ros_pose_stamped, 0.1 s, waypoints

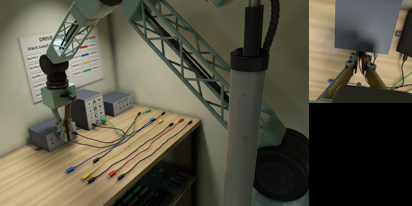R 833 374 58, 5 2 -100, 41 -91 0, 10. Base. Camera -292 537 613, 81 -46 -37, -51 -86 -5
pose: {position: {x: 0.8328, y: 0.3740, z: 0.0582}, orientation: {x: -0.977, y: -0.210, z: -0.028, w: 0.006}}
gripper: {position: 0.0098}
base: {forward: 0.0000, left: 0.0000, turn_left: 0.000}

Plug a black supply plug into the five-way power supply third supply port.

pose: {position: {x: 0.8404, y: 0.3770, z: 0.0584}, orientation: {x: -0.975, y: -0.218, z: -0.033, w: 0.009}}
gripper: {position: 0.0004}
base: {forward: 0.0000, left: 0.0001, turn_left: 0.000}
